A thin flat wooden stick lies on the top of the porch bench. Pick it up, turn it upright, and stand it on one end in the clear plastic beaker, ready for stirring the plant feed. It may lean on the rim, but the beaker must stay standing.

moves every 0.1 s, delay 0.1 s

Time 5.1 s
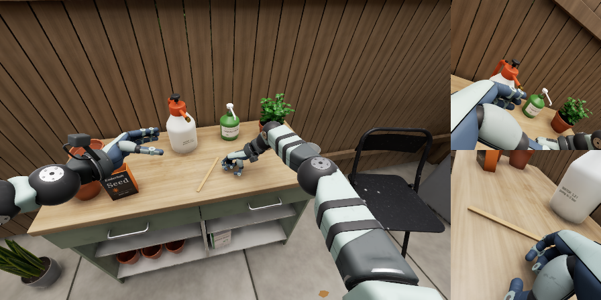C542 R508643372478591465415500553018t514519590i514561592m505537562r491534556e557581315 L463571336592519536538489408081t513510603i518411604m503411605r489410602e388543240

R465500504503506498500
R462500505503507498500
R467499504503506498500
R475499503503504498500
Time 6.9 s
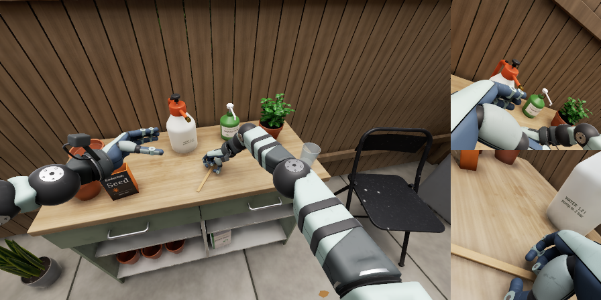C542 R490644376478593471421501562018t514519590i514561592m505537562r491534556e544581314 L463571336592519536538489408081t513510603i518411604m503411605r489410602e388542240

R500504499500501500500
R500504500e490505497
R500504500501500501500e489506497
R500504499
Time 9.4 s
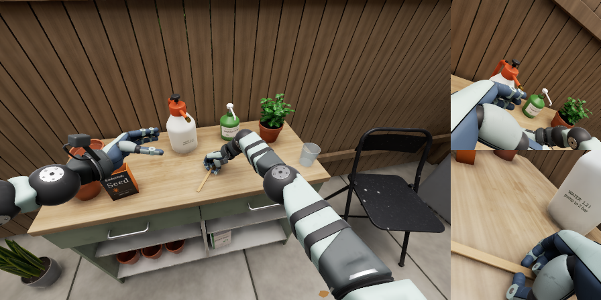C542 R489648378477593472422500562004t515526591i516548592m505537562r491534556e539585313 L463571336592519536538489408081t513510603i518411604m503411605r489410602e388543240

Rt500501499i500498498m500500498r500500498
Rt500502499m500500497
Rt500503499i500497499r500500497
Rm500500497
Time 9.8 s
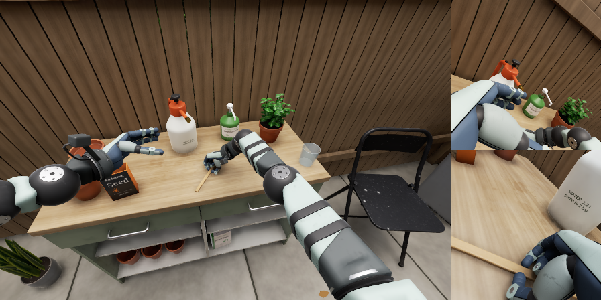C542 R489648378478593472422500562004t515526590i515548591m505537560r491534554e539585313 L463571336592519536538489408081t513510603i518411604m503411605r489410602e388543240

Rr500500498
Rm500500498r500500498
R501499498r500501498
R501496498
R501491497
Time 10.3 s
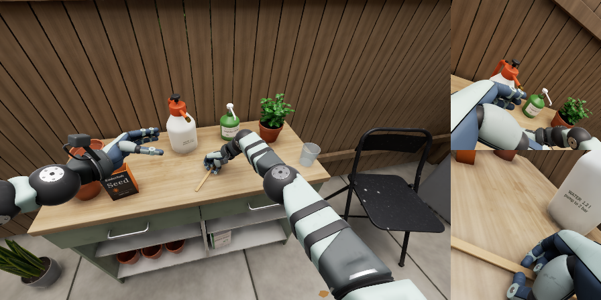C542 R489648378478593472422500562004t515526590i515548592m505537557r491534551e539584313 L463571336592519536538489408081t513510603i518411604m503411605r489410602e388543240

R502488497
R503485497501500499500
R505480498503500497500e519485505
R509473498506500495500e533481506
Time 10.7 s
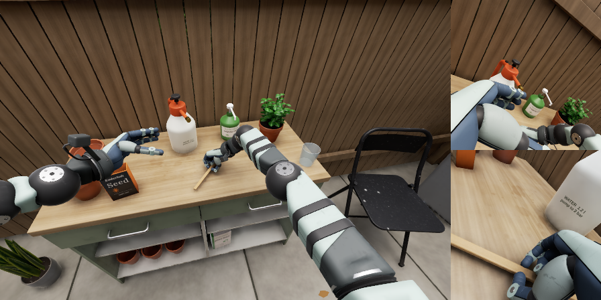C542 R489642378479594473422500562003t515526590i515548592m505537557r491535551e544580314 L463571336592519536538489408081t513510603i518411604m503411605r489410602e389543240

R517468499510500492500
R525465500513500490500
R531465501515500489500
R536467502514500489500t500503500i500497499
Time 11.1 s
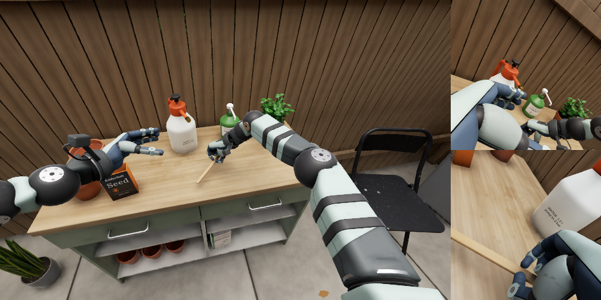C542 R497629379491599489422500562003t515526590i515547592m505537557r491535551e563571315 L463571336592519536538489408081t513510603i518411604m503411605r489410602e388543240

R540468504513500489500
R543471505513499489500e528484493
R544474505512499490500e528487491
R546476505512500490500e528488490
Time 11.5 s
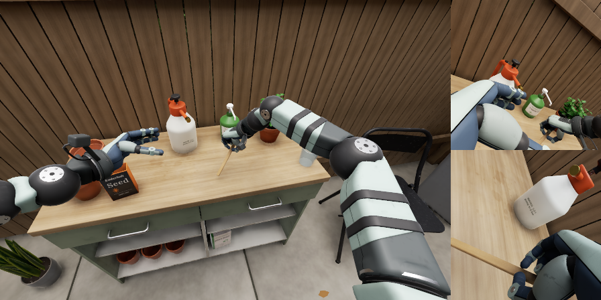C542 R515616382507599509421500562003t514527591i515547592m505537557r491535551e577563312 L463571336592519536538489408081t513510603i518411604m503411605r489410602e388543240

R547477505512500490500e527489489
R548478506511500491500e526491488
R548480506511500491500e525493487
R547482506511500491500e525497486
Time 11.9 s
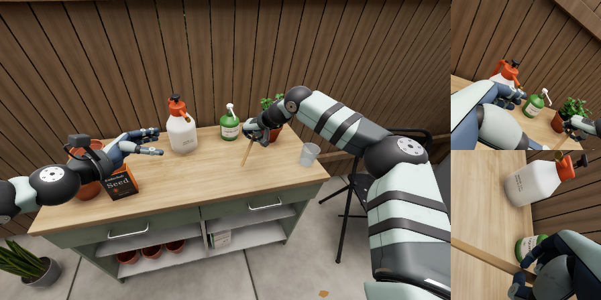C542 R536607386520594526422500562003t514527591i515547592m505537557r491535551e589559306 L463571336592519536538489408081t513510603i518411604m503411605r489410602e388543240

R548483507511500491500
R549483507512500491500
R550485506512500490500
R549486506512500490500
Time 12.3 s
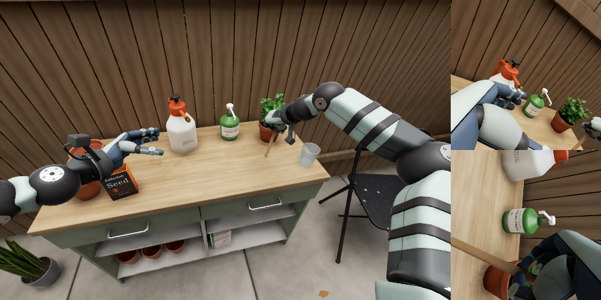C542 R557599389532585542421500562003t514527591i515547592m505537557r491535551e600558299 L463571336592519536538489408081t513510603i518411604m503411605r489410602e388543240

R549487507513500490500
R550489507513500490500
R549492506514501489500
R546494506514501489500e519514483
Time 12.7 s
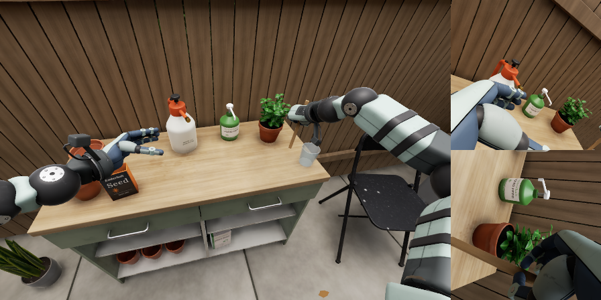C542 R578594393544570556421500562003t514527591i515547592m505537557r491535551e610560291 L463571336592519536538489408081t513510603i518411604m503411605r489410602e388543240

R539496505513500489500
R532498504512500490500
R522500502510500492500
R513501500507500495500
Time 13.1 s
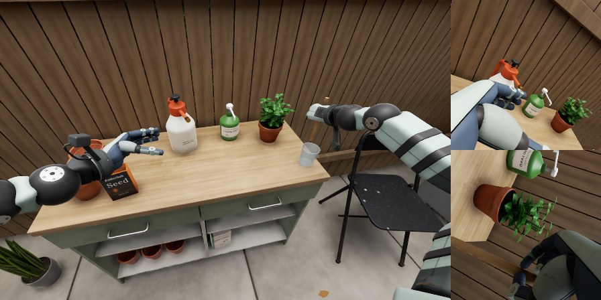C542 R594593396554551567422500562003t514527591i515547592m505537557r491535551e615565284 L463571336591519536538489408081t513510603i518411604m503411605r489410602e388543240

R505500499
R501499499
hold
Rt501504498
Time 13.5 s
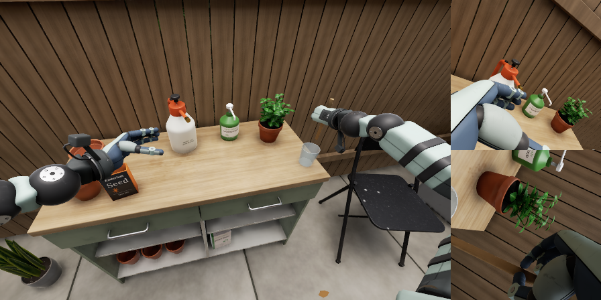C542 R597593397555547569422500562003t514527591i515547592m505537557r491535551e616566283 L463571336591519536538489408081t513510603i518411604m503411605r489410602e388543241

hold
hold
R499498500
R498498500
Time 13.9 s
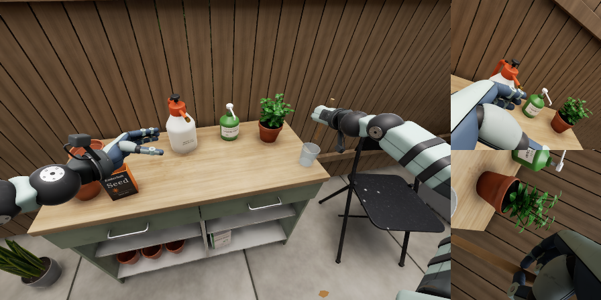C542 R597593397555547569422500562003t515527591i515547592m505537557r491535551e616566284 L463571336591519536538489408081t513510603i518411604m503411605r489410602e388543241

hold
hold
hold
R496499494498500502500
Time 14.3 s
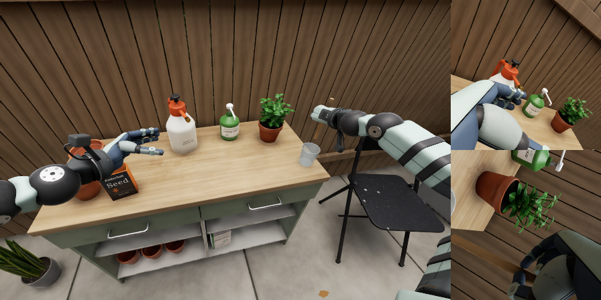C542 R596592397555547569422500562003t515527591i515547592m505537557r491535551e616566284 L463571336591519536538489408081t513510603i518411604m503411605r489410602e388543240

R493500490495500504500
R494504490491500506500
R496510494489500508500
R501518500489500508500
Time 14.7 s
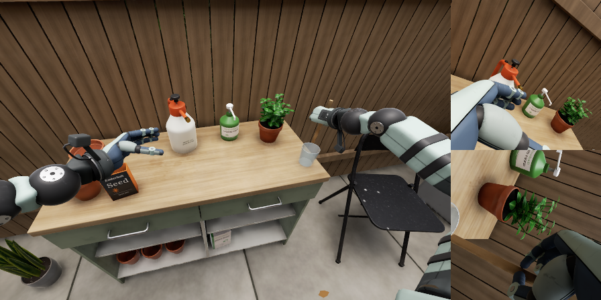C542 R594595394550559563422500562003t515527591i515547592m505537557r491535551e615565285 L463571336592519536538489408081t513510603i518411604m503411605r489410602e388543241

R504525505489500508500
R505529506493500505500
R504528504497500502500
R503525502
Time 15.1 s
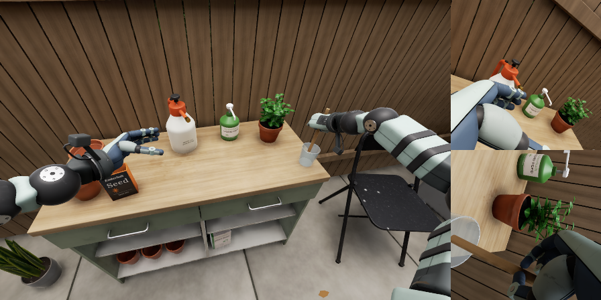C542 R596607396545569556422501562003t515527591i515547592m505537557r491535551e613566288 L463571336591519536538489408081t513510603i518411604m503411605r489410602e388543240

R502521501
R502516501
R501512501
R500506500
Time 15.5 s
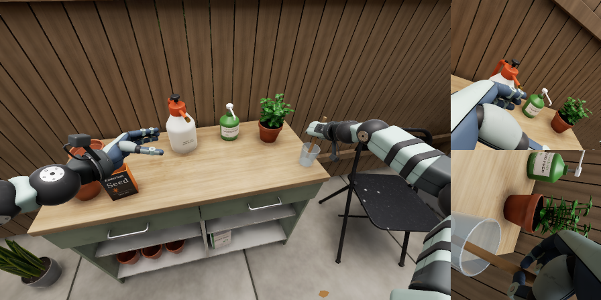C542 R597615397545569556422501562003t515527591i515547592m505537557r491535551e612568289 L463571336591519536538489408081t513510603i518411604m503411605r489410602e388543240

hold
hold
R500498499
R501499499
R501500500
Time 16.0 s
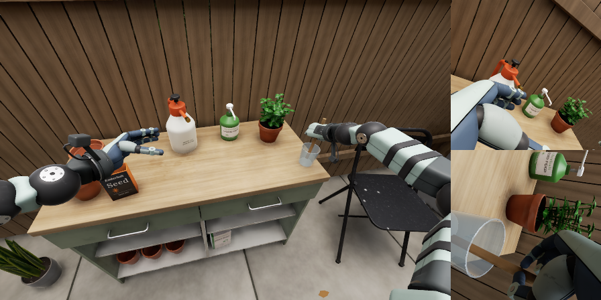C542 R597616397545569556422501562003t515527591i515547592m505537557r491535551e612569289 L463571336591519536538489408081t513510603i518411604m503411605r489410602e388543240

R501501500
R501502500
R501503499e499505502
R500503499
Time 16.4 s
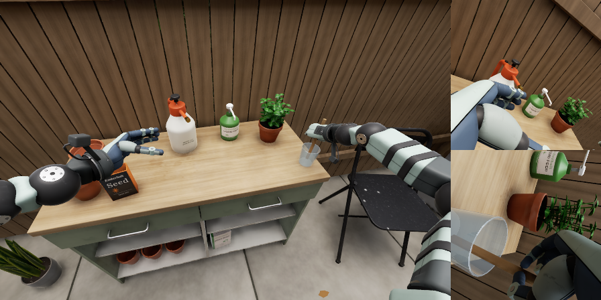C542 R598617398545569556421501562003t515527591i515547592m505537557r491535551e612570290 L463571336591519536538489408081t513510603i518411604m503411605r489410602e388543240

R500504498
R500504499
R500498499
hold
